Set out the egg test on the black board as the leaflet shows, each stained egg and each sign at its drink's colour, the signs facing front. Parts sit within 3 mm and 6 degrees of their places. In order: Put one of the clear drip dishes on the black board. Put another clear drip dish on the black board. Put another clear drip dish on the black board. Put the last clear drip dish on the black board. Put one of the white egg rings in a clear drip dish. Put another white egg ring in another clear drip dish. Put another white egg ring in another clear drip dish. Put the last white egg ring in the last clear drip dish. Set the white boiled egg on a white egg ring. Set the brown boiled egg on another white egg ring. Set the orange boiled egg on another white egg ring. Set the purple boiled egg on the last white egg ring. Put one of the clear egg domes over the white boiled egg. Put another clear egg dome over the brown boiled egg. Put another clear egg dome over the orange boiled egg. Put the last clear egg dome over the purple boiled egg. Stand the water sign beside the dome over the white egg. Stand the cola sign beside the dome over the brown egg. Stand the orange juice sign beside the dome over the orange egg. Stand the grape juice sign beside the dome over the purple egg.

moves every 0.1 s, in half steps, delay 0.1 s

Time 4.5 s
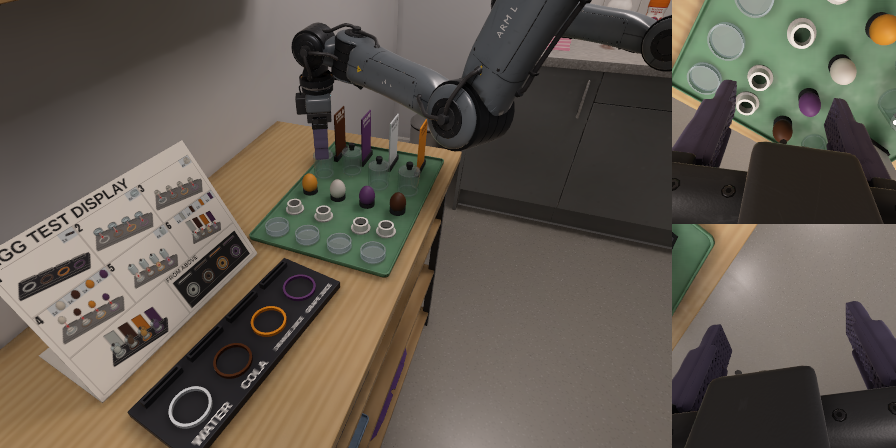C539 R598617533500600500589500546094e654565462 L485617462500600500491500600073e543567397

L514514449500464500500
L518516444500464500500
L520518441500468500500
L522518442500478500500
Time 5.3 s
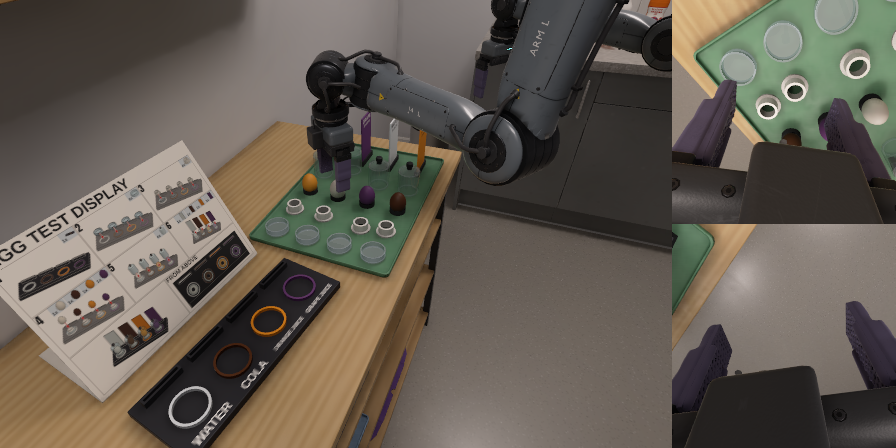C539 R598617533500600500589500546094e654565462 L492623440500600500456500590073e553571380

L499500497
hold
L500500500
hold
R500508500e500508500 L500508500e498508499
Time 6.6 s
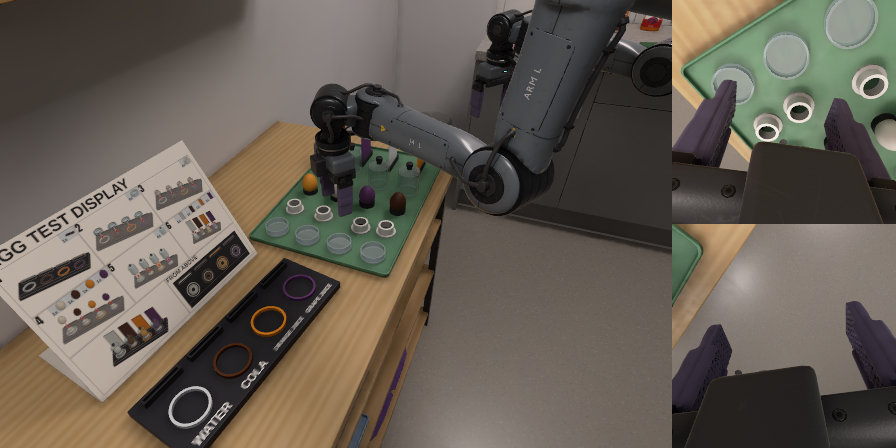C539 R598632533500600500589500546094e654579462 L492638439500600500455500590073e555585380

R500538500e500540500 L500540500e498540499
R500540500e500540500 L500540500e500540500
R500540500e500540500 L500540500e500540500
R500540500e500540500 L500540500e500540500
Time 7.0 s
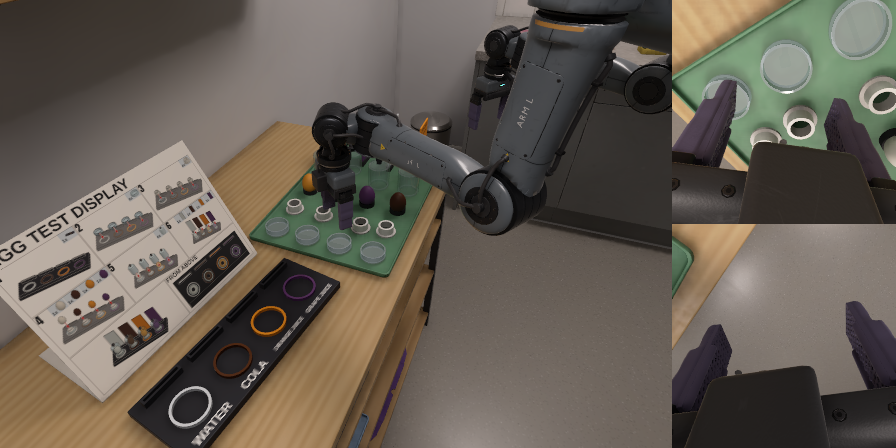C539 R598641533500600500589500546094e654588462 L492647439500600500455500590073e555594380

R500538500e500540500 L500538500e499540497
R500532500e500540500 L500532500e496540495
R500522500e500536500 L500522500e493536493
R500510500 L500510500e494518494
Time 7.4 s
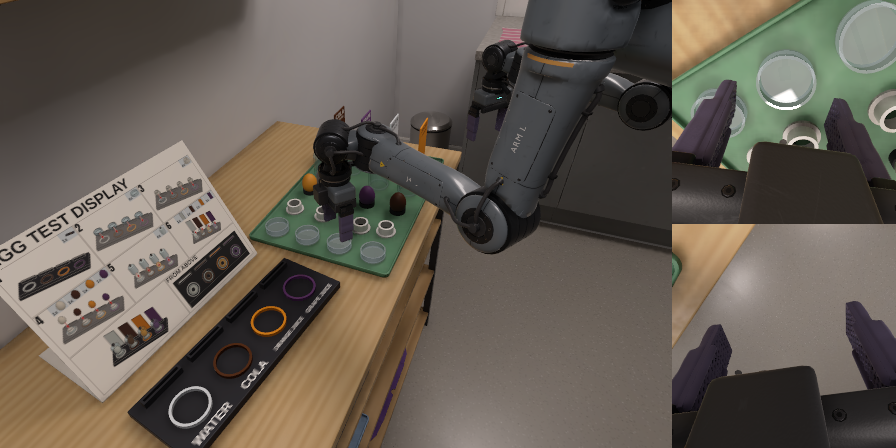C539 R598649533500600500589500546094e654597462 L492655439500600500456500590073e555602380

hold
hold
hold
hold
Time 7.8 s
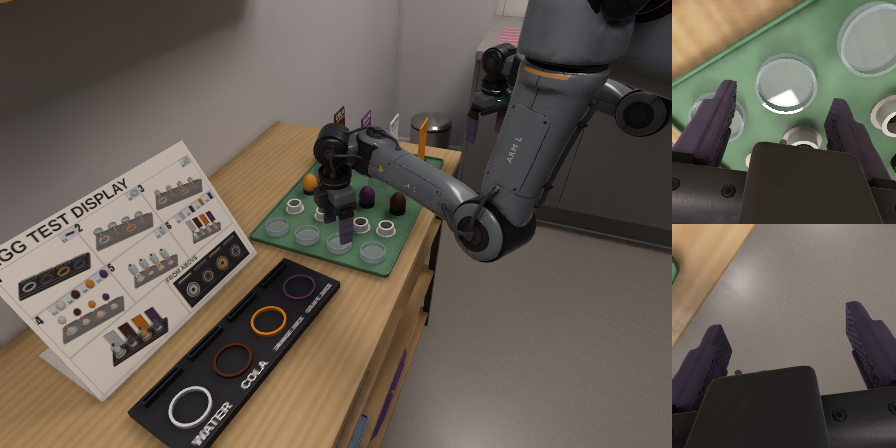C539 R598650533500600500589500546094e654599462 L492656439500600500455500590073e554605379

L499512502
L501524503
L502536504
L502542504
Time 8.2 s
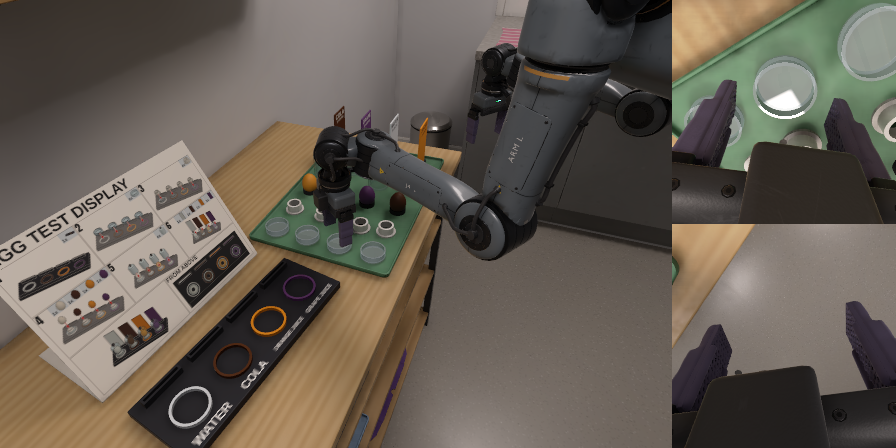C539 R598650533500600500589500546094e654599462 L492659440500600500455500590073e555605381

L501534503
L502520501500500500477
L500508500
L498504499
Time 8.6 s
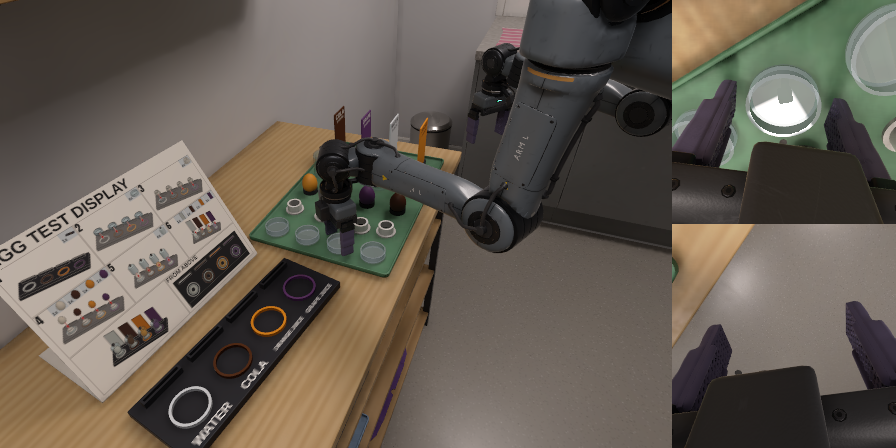C539 R598650533500600500589500546094e654599462 L493666440500600500455500590073e559605385

L500502500
hold
hold
hold
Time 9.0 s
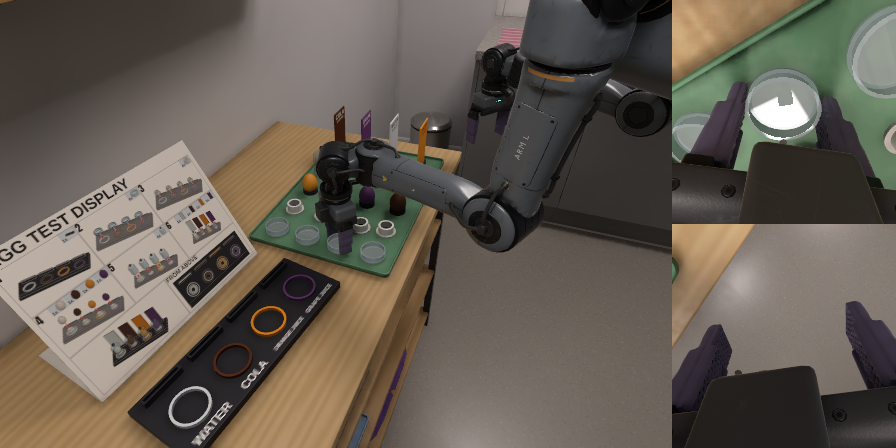C539 R598650533500600500589500546094e654599462 L493667440500600500456500590057e559605386

L500488500
L498476496500500500504
L486468478
L474466456
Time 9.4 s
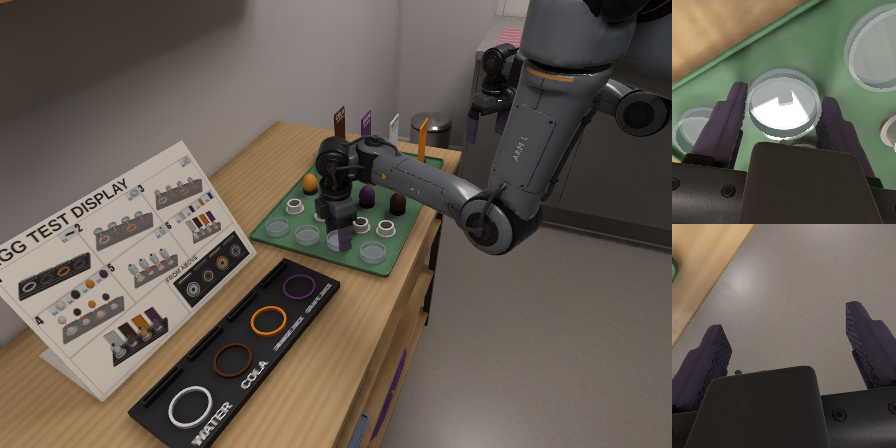C539 R598650533500600500589500546094e654599462 L492663439500600500456500590057e558605384

L459468432
L452474417
L446482411
L444488410
